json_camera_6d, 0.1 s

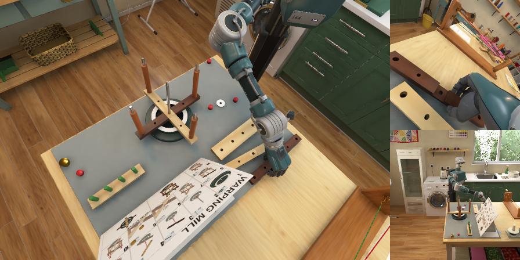R 296 129 739, -9 41 91, 64 72 -27, 29, tips 15 24 125, 21 68 125, 4 68 125, -13 67 122, -28 68 110. Base. Camera 726, 9 -41 -91
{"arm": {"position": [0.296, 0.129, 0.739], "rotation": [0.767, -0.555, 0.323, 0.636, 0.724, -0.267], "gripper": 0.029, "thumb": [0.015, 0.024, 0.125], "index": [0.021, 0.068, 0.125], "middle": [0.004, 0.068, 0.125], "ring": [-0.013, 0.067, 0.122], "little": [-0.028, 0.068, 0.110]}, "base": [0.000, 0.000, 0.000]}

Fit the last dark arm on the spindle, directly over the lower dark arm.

{"arm": {"position": [0.296, 0.129, 0.739], "rotation": [0.768, -0.554, 0.322, 0.635, 0.724, -0.268], "gripper": 0.012, "thumb": [0.017, 0.048, 0.117], "index": [0.020, 0.056, 0.122], "middle": [0.004, 0.063, 0.123], "ring": [-0.013, 0.064, 0.122], "little": [-0.028, 0.065, 0.110]}, "base": [0.000, 0.000, 0.000]}
